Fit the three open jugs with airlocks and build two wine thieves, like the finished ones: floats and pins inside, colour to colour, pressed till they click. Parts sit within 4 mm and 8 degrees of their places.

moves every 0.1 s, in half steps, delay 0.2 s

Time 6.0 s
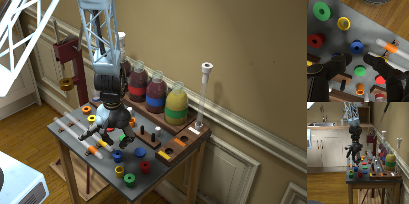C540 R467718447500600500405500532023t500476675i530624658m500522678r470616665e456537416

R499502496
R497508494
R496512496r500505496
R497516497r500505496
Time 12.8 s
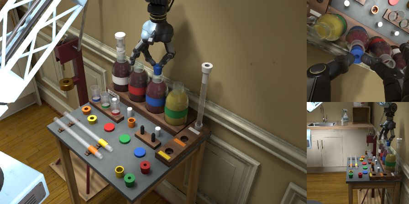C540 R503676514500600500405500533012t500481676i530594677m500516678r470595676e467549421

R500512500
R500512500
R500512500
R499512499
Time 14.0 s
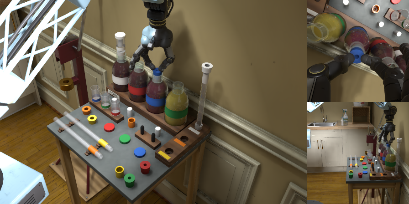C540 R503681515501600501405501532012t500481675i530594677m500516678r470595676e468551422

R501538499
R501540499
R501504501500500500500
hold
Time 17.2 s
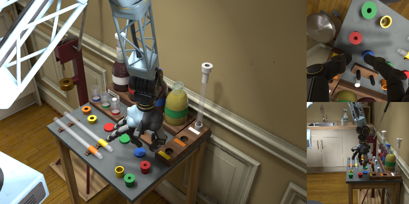C540 R493717436499600501405499532025t500475676i530624657m500523678r470624657e474540398

R498526490
hold
hold
hold
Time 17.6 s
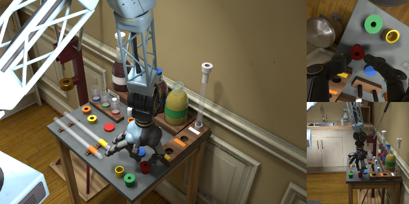C540 R492724432500600500405500532025t500475676i530624657m500523678r470624657e476544402

hold
hold
R500502503
R499506504
R497510506
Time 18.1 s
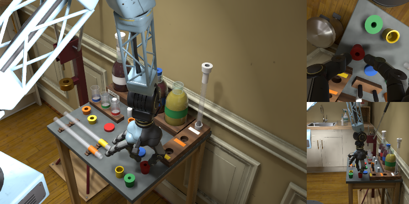C540 R492724432500600500405500532025t500475676i530624657m500523678r470624657e476544403

R497512503
R499512501
R500512500
R500512500
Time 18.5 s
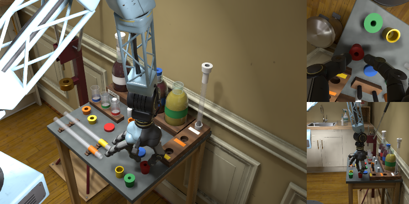C540 R492726433500600500405500532025t500475676i530624657m500523678r470624657e476546405

R500512500
R500510500
R500508500
R500498500
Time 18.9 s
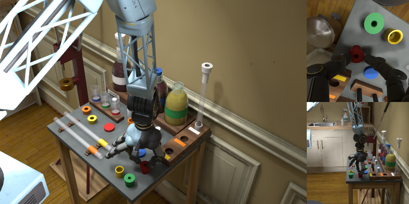C540 R492728433500600500405500532024t500476676i530624657m500523678r470624657e477547407

hold
hold
hold
hold
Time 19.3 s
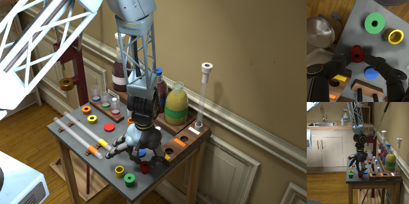C540 R492728433500600500405500532024t500476676i530624657m500523678r470624657e477547406

hold
R499502499t500502500m500498500
Rt500504500m500494500
R497500500t500504500m500491500
Rt500504500m500501500
Rt500505500
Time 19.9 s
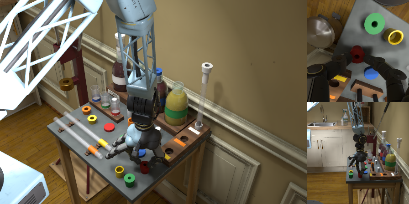C540 R492728433500600500405500532021t500477676i530624657m500521678r470624657e477547406

Rt500505500
Rt500504500
Rt500502500m500495499
R500500500t500506497i500495504m500486495r500495504
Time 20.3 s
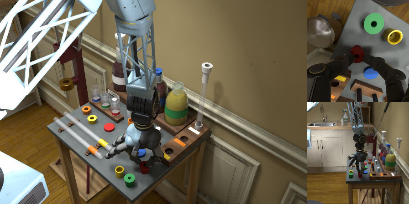C540 R492728433500600500405500532017t500482676i530624657m500522678r470624657e476547406

R500496500t500512495i500493506m500478492r500493506
R499476507t500514494i500492506m500478491r500492506
R499450521500498500500i500492506r500492506
R496428552500494500500i500492506r500492506
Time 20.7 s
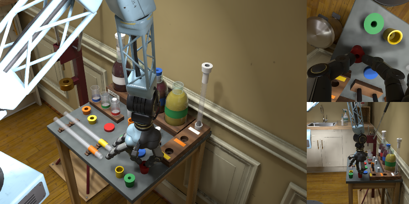C540 R492727433500600500405500532011t500483675i530619661m500517677r470619661e476545405

R491418584500490500500i500492505r500492505
R490418608500486500500i500492505r500492505
R489422615499486501500i500492505r500492505
R491428617499484501500i500492504r500492505
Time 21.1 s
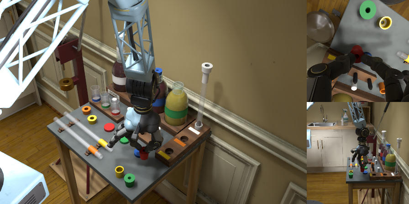C540 R491712446500600500404500527010t500483675i530609668m500516677r470609668e470537401

R490432619501484501500i500492504r500492504
R489434620501482501500i500493504r500492504
R487436622500482500500
R489440623500482500500i500496502r500496502
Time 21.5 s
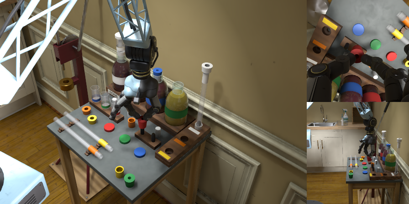C540 R489697471500600500401500516010t500483675i530600673m500516677r470599674e467537404

R489442623501482499500
R489442623503482500500
R490442625501484501500
R491446626500486500500
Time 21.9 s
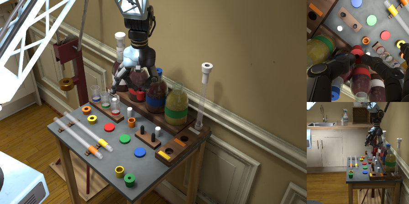C540 R487685496500600499400500503010t500483675i530595676m500516677r470595676e465541412

R489450623501486499500
R488460612501488499500
R491472592
R496496561501496499500
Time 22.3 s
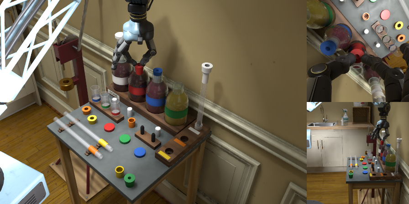C540 R484674522500600499400499492010t500483675i530595676m500516677r470595676e464550424

R498512534
hold
R501504501
hold
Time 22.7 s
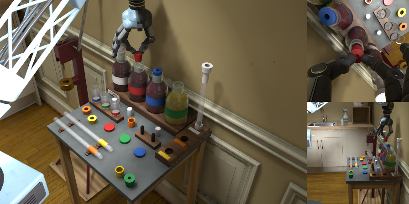C540 R483673533500600499401500489010t500483675i530595676m500516677r470595676e463555431

hold
hold
R501504499
R501508499
R501512499
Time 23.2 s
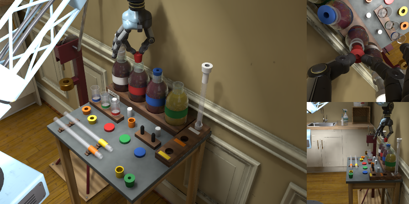C540 R484673533500600500401500490010t500483675i530595676m500517677r470595676e463555431

R501512499
R501512499
R500512500
R500512500
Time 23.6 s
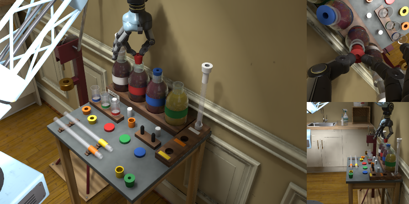C540 R484676533500600500401500490010t500483675i530595676m500517677r470595676e463556431

R500512500
R500512500
R499512499
R499512499
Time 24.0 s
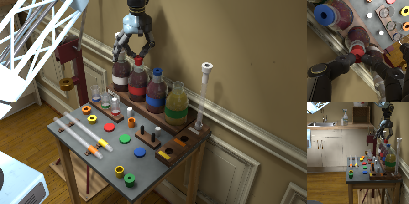C540 R484678533500600500401500490010t500483675i530595676m500517677r470595676e464557432

R500510500
R501510501
R500512500
R500514500
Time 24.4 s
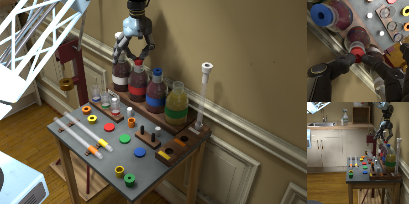C540 R484681533500600500401500490010t500483675i530595676m500517677r470595676e464558432

R500518500
R500524500
R500526500
R500532500
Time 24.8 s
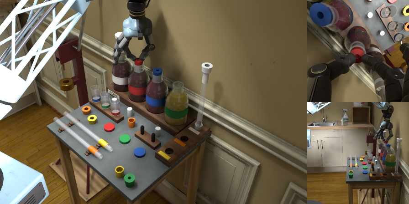C540 R484681533500600500401500490011t500483675i530595676m500517677r470595676e464559433

R500536500
R499538499
hold
R501504501
